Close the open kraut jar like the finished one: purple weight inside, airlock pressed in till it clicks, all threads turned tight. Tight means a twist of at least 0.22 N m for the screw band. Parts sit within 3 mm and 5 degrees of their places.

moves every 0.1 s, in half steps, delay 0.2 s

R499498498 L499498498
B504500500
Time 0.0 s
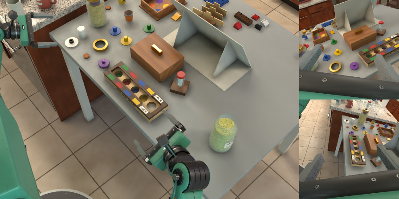C556 R496719368455536582570457557110e498762259 L401739490590530531520535408110e323800430

B516500500
B531500500
B543500500
B550500499
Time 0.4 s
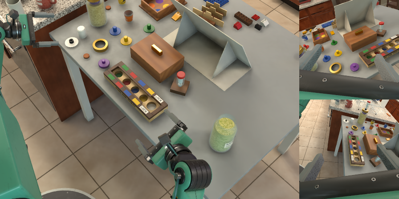C556 R499718369455536582569456557110e500762260 L404739491590529531520535409110e325800431

B552500499
B547500500
B538499500
B524499500
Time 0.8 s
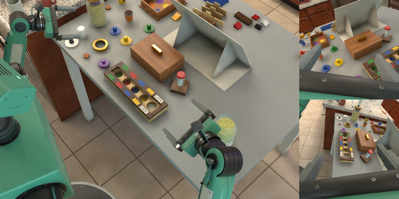C556 R520719379455536582570457557110e518762269 L425740501590530531520535408110e343800440

hold
hold
hold
hold
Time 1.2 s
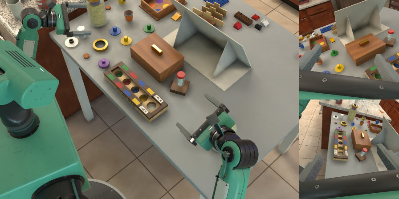C556 R527719383455536582570457557110e528762273 L432739504590530531520535408110e353800444

hold
hold
hold
hold
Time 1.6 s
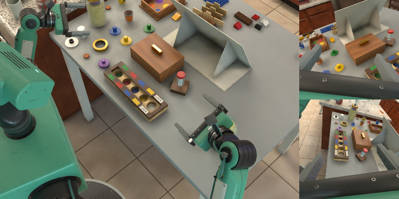C556 R527719382455536582570457557110e528762273 L431739504590530531520535408110e353800444

hold
hold
R505508494494504495500 L503512500497502507460
R512516486487508489500 L508526501493504515460
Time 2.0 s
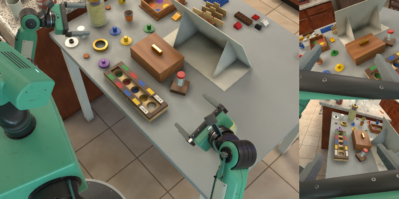C556 R527719382455536582570457557110e528762273 L431739504590530531520535408110e353800444

R518524477481510484500 L511538502491506521460
R522532472476514480500 L511546502488510528460
R525534470475516479500 L511556502486510532470
R527534468474516477500 L511564502487510534500
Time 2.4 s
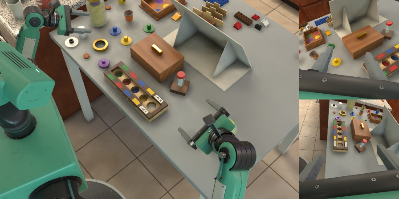C556 R530723379463548580569457558110e529759269 L434746505587541526513532406056e350797447

R528536467471516477500 L510570500487510534500
R528536467471516477500 L508572501487510534500
R527534466472516478500 L508576501486510532500
R529534464472516478500 L507582500485510533500
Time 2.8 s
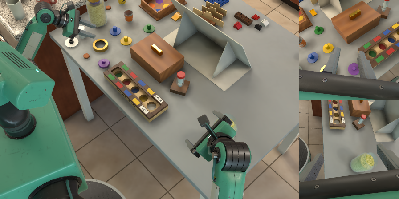C556 R536731373482568571569457558110e530751263 L436760505576564515499524403036e344791455

R527532466472516476500 L506586501486510535500
R527530466472516476500 L506588501487510534500
R529532464471516477500 L504588499488510531500
R529532464472516478500 L502580499490508527500
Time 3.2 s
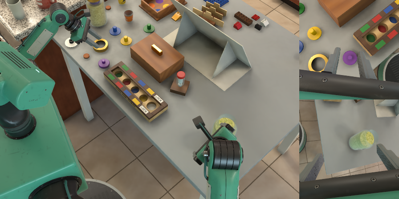C556 R542738366502582557569457559110e530745259 L438778506558581502487512402036e341785462

R529530464472516478500 L499558498492506520500
R527528463474516477500 L499534498493504515500
R526528464474516477500 L499514498
R523524466476514480500 L499502498500500503500
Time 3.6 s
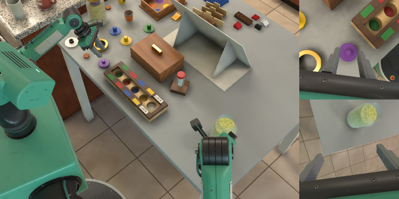C556 R548745359522590538569458559110e531741257 L439793506543590493480501402036e342781467

R516518474481510484500
R510512483487508489500e504488502
R506506491494504495500e503488500
hold
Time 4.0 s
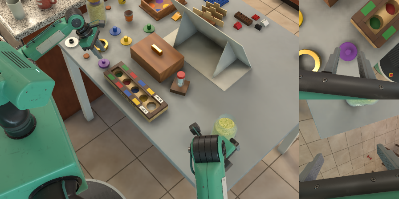C556 R553750353536591521569458559110e532739257 L439794506540591491480500402036e342780469

hold
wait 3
R498498497 L498496497
hold
R498498497
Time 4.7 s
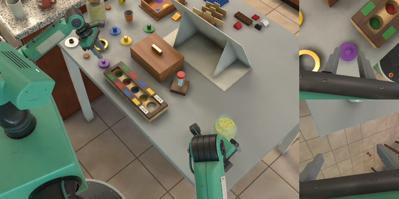C556 R553751352538591519569459559110e532738257 L439794506541591492480500402036e342780469

hold
hold
L500516497
L502536496
L502546496
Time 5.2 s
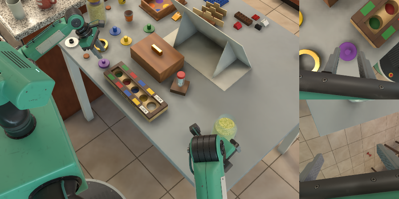C556 R553751352538591519569459559110e532738257 L439794506541591492480500402036e342780468

L502544499
L499538498
L499528498
L499514498
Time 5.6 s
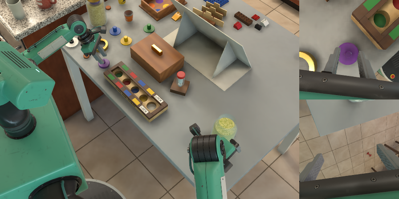C556 R553751352538591519569459559110e532738257 L440803506541591491480500402036e342782465

L499504498
hold
hold
L499498498500500500464
hold
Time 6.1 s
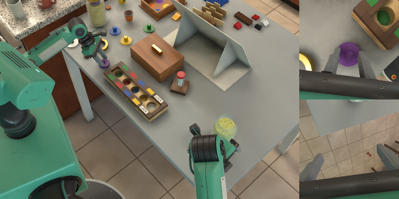C556 R553751352538591519569459559110e532738257 L440807506541591491480500402036e342783463

hold
hold
L499494498
L499474498
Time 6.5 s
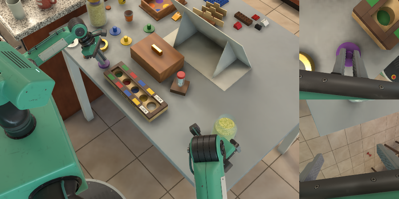C556 R553751352538591519569459559110e532738257 L440807506540591491480500402015e342783464

L500446497502502499500
L504418495500508500500e508472541
L507398490500514500500e514462557
L517392483500518500500e522458565
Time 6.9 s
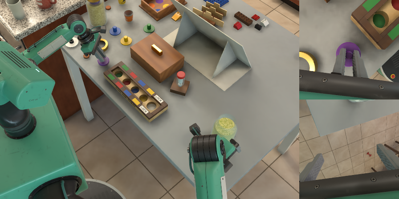C556 R553751352538591519569459559110e532738257 L440800505541591491479500402015e342782465

L529396472500524500500e518436576
L547414456500526500500e520418582
L565436440500524500500e535426576
L577452429499522498500e555442569
